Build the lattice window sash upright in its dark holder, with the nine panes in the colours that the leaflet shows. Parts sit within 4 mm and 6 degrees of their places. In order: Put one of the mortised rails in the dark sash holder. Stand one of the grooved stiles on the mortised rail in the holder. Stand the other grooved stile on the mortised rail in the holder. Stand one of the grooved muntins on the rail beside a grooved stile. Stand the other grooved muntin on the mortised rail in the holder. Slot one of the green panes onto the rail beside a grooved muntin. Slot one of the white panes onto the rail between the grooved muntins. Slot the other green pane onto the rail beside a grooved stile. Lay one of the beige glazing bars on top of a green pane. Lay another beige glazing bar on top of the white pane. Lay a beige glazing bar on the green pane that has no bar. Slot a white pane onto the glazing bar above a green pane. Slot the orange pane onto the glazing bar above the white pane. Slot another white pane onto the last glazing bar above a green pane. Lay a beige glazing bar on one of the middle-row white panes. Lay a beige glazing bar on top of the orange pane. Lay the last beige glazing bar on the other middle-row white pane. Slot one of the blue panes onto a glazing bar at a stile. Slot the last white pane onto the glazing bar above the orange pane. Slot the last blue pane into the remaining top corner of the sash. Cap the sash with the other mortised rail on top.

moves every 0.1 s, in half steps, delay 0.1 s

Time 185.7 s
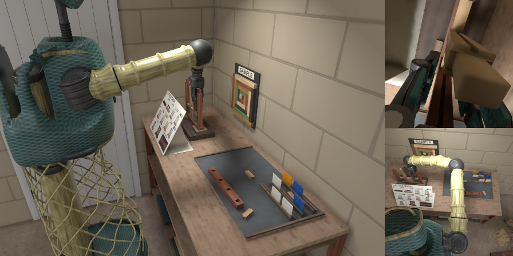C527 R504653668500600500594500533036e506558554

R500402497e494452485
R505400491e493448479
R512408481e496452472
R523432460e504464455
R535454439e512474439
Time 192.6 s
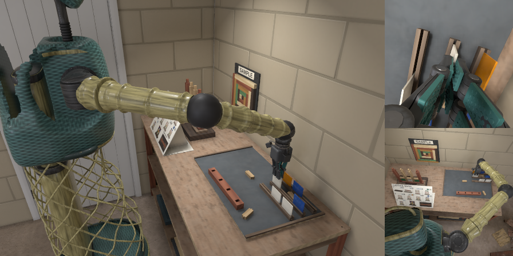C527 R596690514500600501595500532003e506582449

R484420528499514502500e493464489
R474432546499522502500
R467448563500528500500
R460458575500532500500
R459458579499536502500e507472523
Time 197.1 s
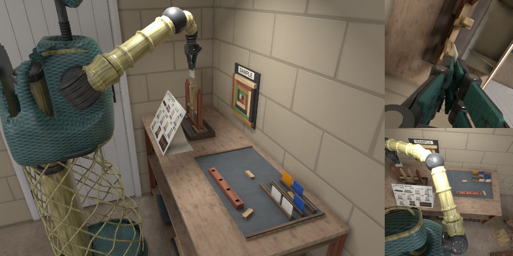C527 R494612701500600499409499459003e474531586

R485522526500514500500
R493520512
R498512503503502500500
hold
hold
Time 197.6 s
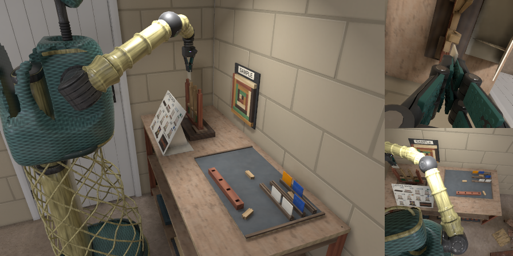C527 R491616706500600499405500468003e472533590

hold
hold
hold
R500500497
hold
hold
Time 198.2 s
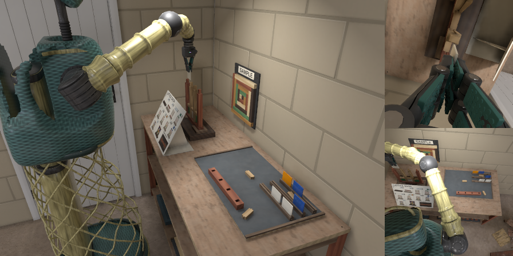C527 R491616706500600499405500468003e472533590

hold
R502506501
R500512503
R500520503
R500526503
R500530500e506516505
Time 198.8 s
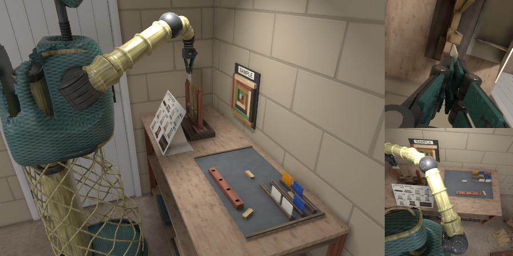C527 R491621706500600499405500468003e472536591

R500530500e508518503
R500530500e508518503
R498534499
R498544499
R499552502
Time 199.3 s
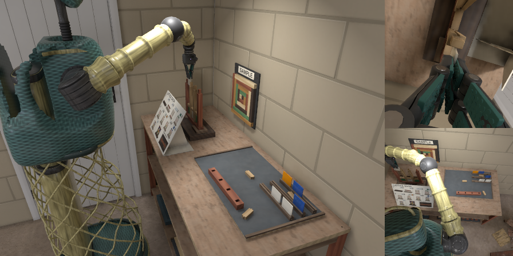C527 R491631706500600499405500468003e474540592

R499558502
R500562500e508534509
R501560498e509534507
R501560498e507534508
R500558500e505534509
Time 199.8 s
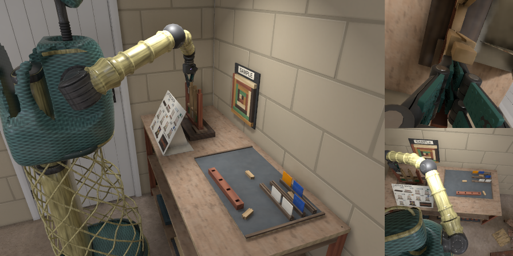C527 R491648707500600499405500468003e475549595

R498558499
R500546500
R498532499
R498514499
hold
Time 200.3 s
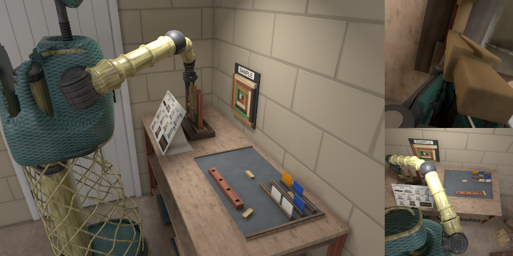C527 R491659706500600499405500468003e476555596

hold
R500500500500500500520
hold
hold
hold
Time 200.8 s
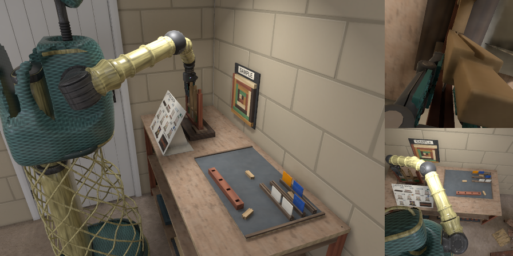C527 R491659706500600499405500468026e476555597

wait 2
R500476500
R500450500e499472492
R500422500e499462489
R500404497e497452485
R505400491e499446479
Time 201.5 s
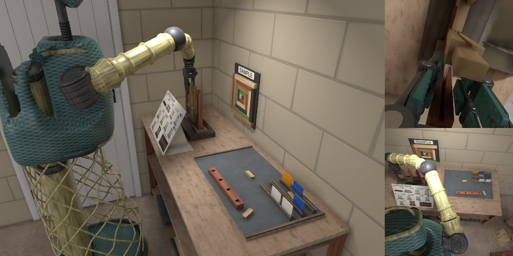C527 R491646707500600499405500467026e475547594

R511410483e503450477
R521432466e513454464
R533452447e525456448
R545470429e535462436
R553484415e540466425
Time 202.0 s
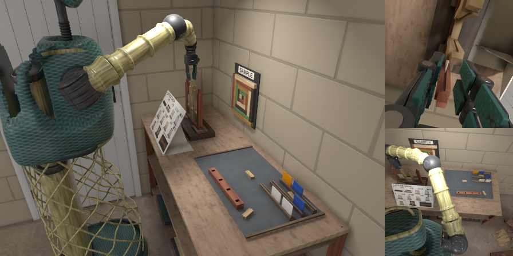C527 R497626697500600500405500468026e480533581

R556492409e541470421
R556494409e540474422
R556498412e537480423
R555504413e533484425
R554510411e532490426
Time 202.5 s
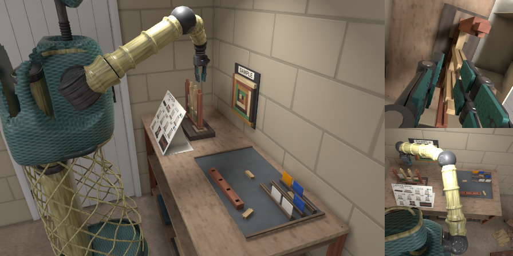C527 R513625672500600500405500468026e491526559

R556512412e529494426
R555518413500500500500e528498428
R555522413e527500430
R553526412e526504431
R552528414e524508433
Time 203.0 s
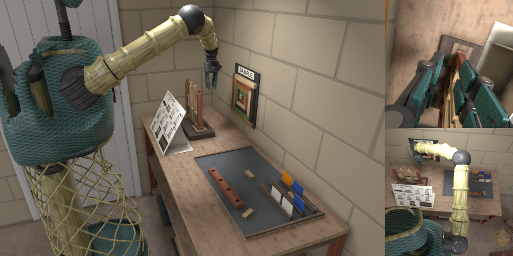C527 R528630648500600500405500467026e499526539

R555530413e523512434
R553528415e520512435
R553528415e519514436
R552528414e517514435
R553528412e516516437
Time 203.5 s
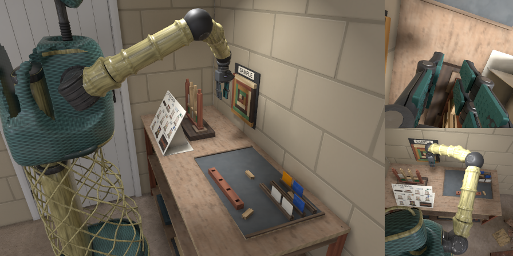C527 R543638624500600500405500467026e505529520

R553528415e513518437
R553528415e512520439
R555528413e511520440
R555530413e509520443
R553530412e507522445
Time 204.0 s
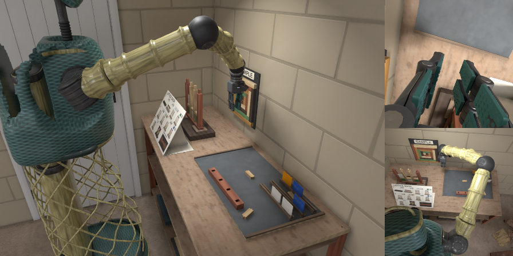C527 R559646600500600500405500467026e508535503

R553530412e506524444
R552528416e506526446
R552532416e505528448
R553534415e506530454
R552536416e503530457
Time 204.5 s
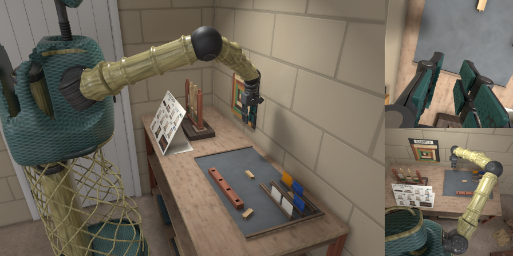C527 R574655575500600500405500467026e510543488

R551536418e502532456
R551538415e502534458
R552536416e503534464
R551538418e503536470
R551540418e502540468
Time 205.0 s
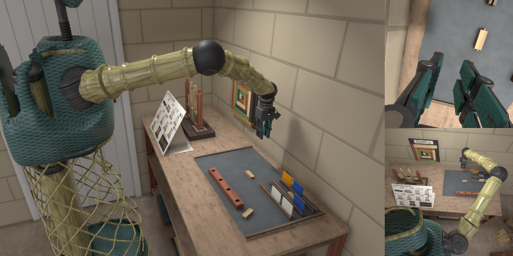C527 R588666552499600500405499467026e511553478

R549540417
R549540417
R551540418e502544478
R549540421e505548484
R541544431e503544490
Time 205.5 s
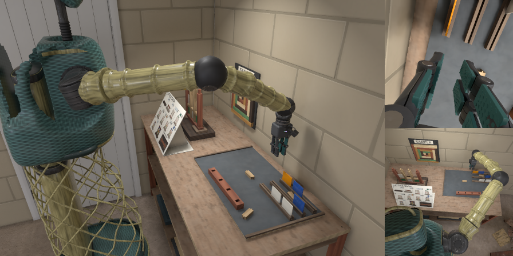C527 R603677529499600500405499467026e513566472

R535546446e504546495
R522540469e503534502
R509530485
R504514495
hold
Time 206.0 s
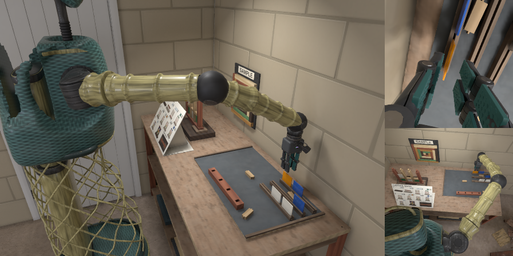C527 R610688518499600500405499467026e514574472

hold
hold
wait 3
R498496503
hold
hold
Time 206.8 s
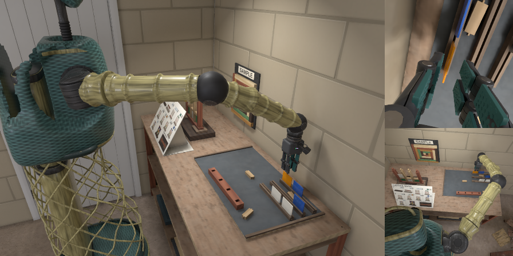C527 R610688518500600500405500467026e514574472

hold
R499512502
R499526502
R500538500
R502540501
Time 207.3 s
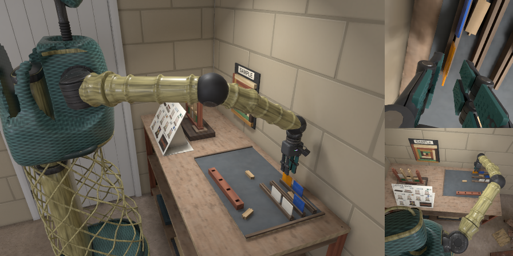C527 R610693518500600500405500467026e514577474

R499532502
R499520502
R499508502
hold
hold
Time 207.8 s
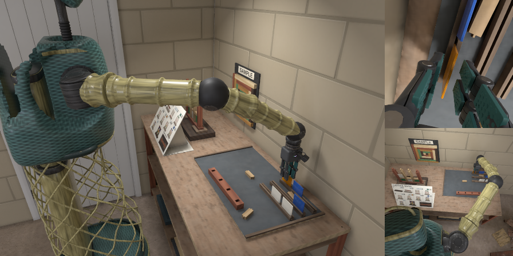C527 R610698518500600500405500467026e515580476

R499498502500500500474
hold
hold
hold
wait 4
R500486500e496498489
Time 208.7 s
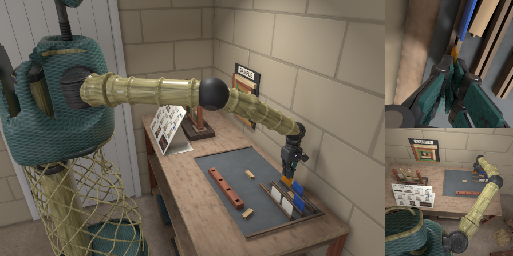C527 R610698518500600500405500467003e515580476

R498470499
R497446500
R496426505
R489416517
R481416531e487444485
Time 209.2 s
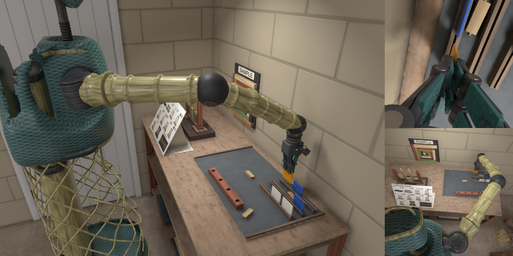C527 R609685519500600500405500468003e513570472

R466426550e490450490
R457440565
R450448578
R445452584
R445454584e495458519
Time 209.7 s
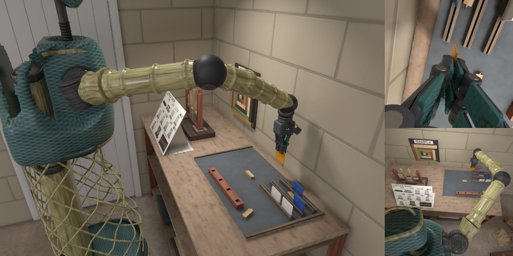C527 R599668535500600500405500467003e511555473

R445454584e495464519
R445456584e496462525
R447456585e495460532
R445456587e495460536
R444456585e495464536
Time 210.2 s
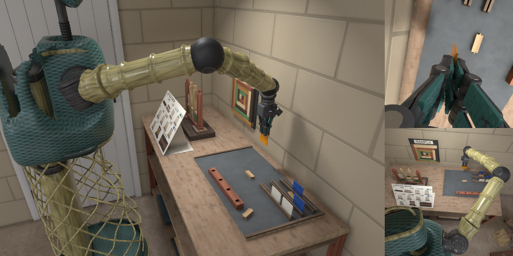C527 R584655558500600500405500468003e509544480

R445456584e495466536
R444458585e494466541
R445460584e494466544
R444460585e493468548
R444460585e492470549
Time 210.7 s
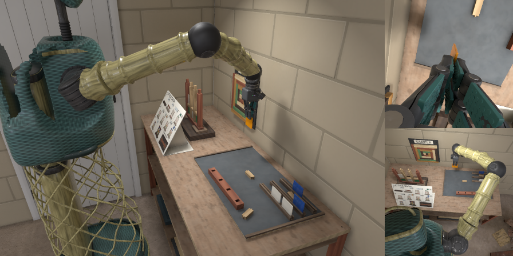C527 R568644581500600500405500468003e507534492

R444460585e491470551
R444460585e490470553
R444462585e490474553
R444460585e488476554
R445462584e486476557
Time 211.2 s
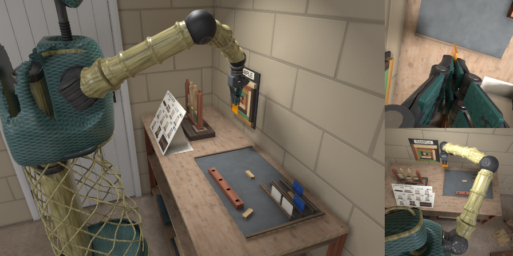C527 R552633605500600500405500468003e504526508

R444462585e485478559
R444462585e483478561
R445462584e483480561
R444460585e482482562
R444462585e478484564
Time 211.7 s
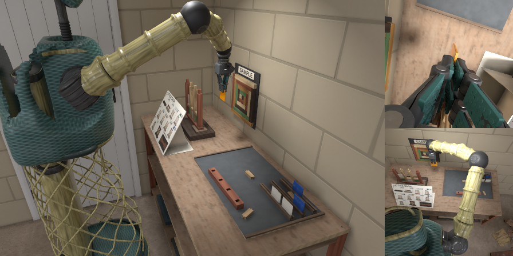C527 R537622629500600500405500468003e499520525

R443464587e477486566
R443470587e477490566
R444474585e476492567
R444478585e473496570
R441480589e472500572
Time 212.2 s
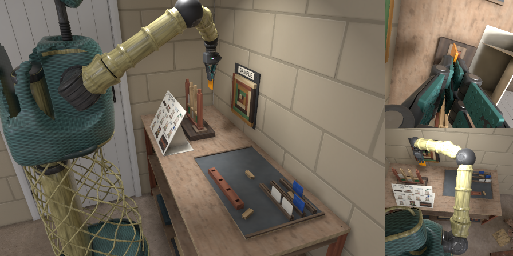C527 R521614653500600499405500468003e492517545

R441486589e471504574
R441492589e470508575
R443496590e468512577
R444502585e468516574
R452512572e474520563
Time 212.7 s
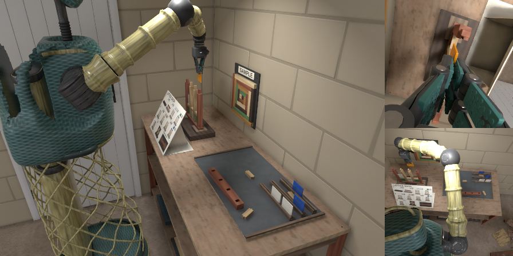C527 R505611677500600499405500468003e483520566

R463520555e480520548
R480522532
R490520513
R498512503
hold
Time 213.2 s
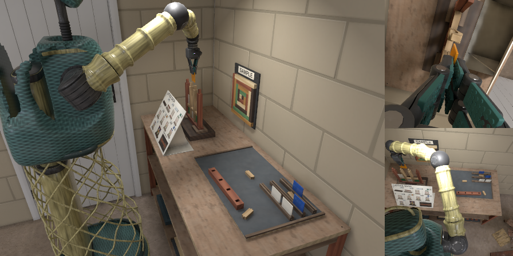C527 R498616688500600500405500468003e480524574

hold
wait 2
R498500499
R500500497
hold
hold
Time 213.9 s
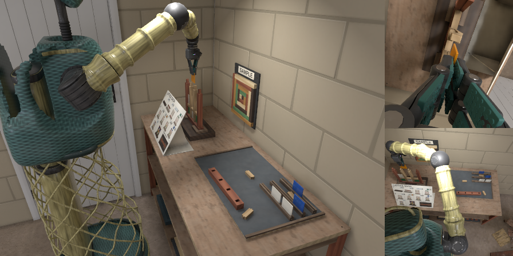C527 R498616688500600500405500468003e480524574

hold
R499506502
R497512500
R498520499
R500526497
R500530500e509518502
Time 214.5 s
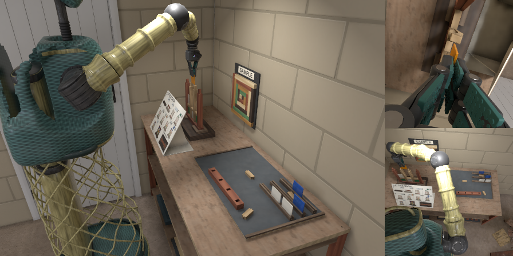C527 R497621687500600500405500468003e481525575

R500530500
R500532500
R500536500
R498544499
R500552500e509526507
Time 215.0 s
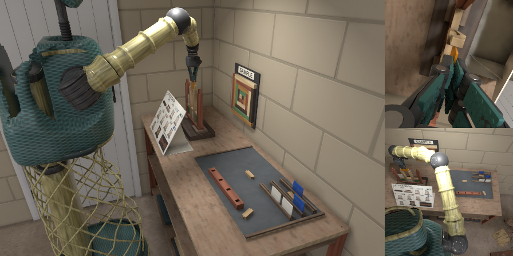C527 R497631688500600500405500468003e482530576

R500558500e511530509
R500560500e508530509
R500558500e507530511
R500560500e505530509
R500560500e506532512
